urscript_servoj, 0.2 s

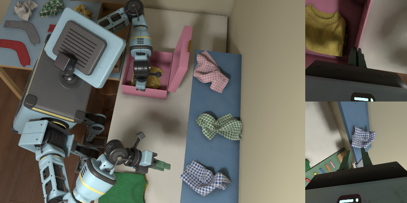R joints 149 64 -84 113 73 -79 -40, 570 -327 1199, 82 0 -57, 57 0 82, 29. L joints 130 44 -104 127 91 -80 80, 404 168 877, 1 0 -100, -2 -100 0, 4. Torso joints 367. Base. Camera 578 -639 2399, -7 43 -90, 99 13 -1
servoj([2.5936, 1.1220, -1.4587, 1.9799, 1.2658, -1.3708, -0.6947]) # right
rq_move(187) # right
servoj([2.2753, 0.7741, -1.8178, 2.2123, 1.5931, -1.3939, 1.4016]) # left
rq_move(247) # left
set_torso([0.367])
set_base([0.000, 0.000, 0.0000])

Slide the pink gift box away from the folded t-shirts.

servoj([2.2799, 0.8347, -1.8216, 2.2252, 1.5905, -1.4117, 1.3600]) # left
rq_move(255) # left
